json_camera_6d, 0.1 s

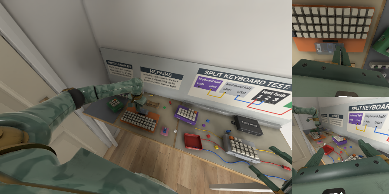R 452 237 371, -48 -58 66, 84 -52 15, 110. L -56 77 676, -1 68 73, -84 -40 36, 5. Base. Head 21 47. Camera 598, 0 -68 -73
{"right": {"position": [0.452, 0.237, 0.371], "rotation": [-0.256, -0.633, -0.731, 0.841, -0.518, 0.155], "gripper": 0.110}, "left": {"position": [-0.056, 0.077, 0.676], "rotation": [-0.539, 0.612, -0.579, -0.842, -0.399, 0.361], "gripper": 0.005}, "base": [0.000, 0.000, 0.000], "head": [0.363, 0.821]}

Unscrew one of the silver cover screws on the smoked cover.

{"right": {"position": [0.452, 0.237, 0.371], "rotation": [-0.256, -0.633, -0.731, 0.841, -0.518, 0.155], "gripper": 0.110}, "left": {"position": [-0.055, 0.077, 0.676], "rotation": [-0.097, 0.729, -0.677, -0.995, -0.079, 0.059], "gripper": 0.000}, "base": [0.000, 0.000, 0.000], "head": [0.362, 0.821]}
